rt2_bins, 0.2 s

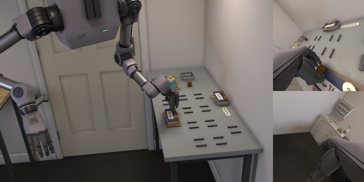R 305 -370 1028, 0 0 -100, 100 0 0, 96, tips 15 -12 123, 26 105 124, 5 106 125, -16 106 122, -40 102 103. L 167 387 854, 1 0 -100, 46 -89 1, 31, tips 15 -24 125, 23 -70 125, 5 -70 125, -11 -40 66, -27 -38 59. Base. Camera 1332 -520 1709, -78 45 -45, 53 84 -8

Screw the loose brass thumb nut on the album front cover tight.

0 128 128 128 128 128 128 0 128 128 128 128 128 128 128 128 128 128 128 128 128 128 128 128 128 126 128 128 144 196 128 124 128 127 133 128 128 132 129 128 128 128 128 128 128 128 128 128
